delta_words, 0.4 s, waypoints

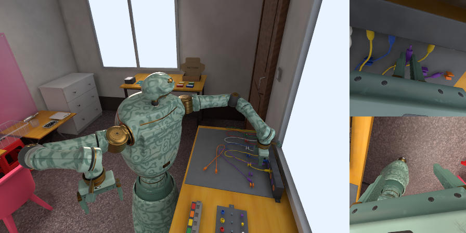R -287 601 460, 0 100 1, -91 1 -42, 110. L 464 809 859, 2 100 0, -26 0 -97, 12. Base. Camera 860, -2 48 88, 100 5 0

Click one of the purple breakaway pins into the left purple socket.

R right 0 L right 7 down 7 near 4 tipaway 0 close 12 B500500500
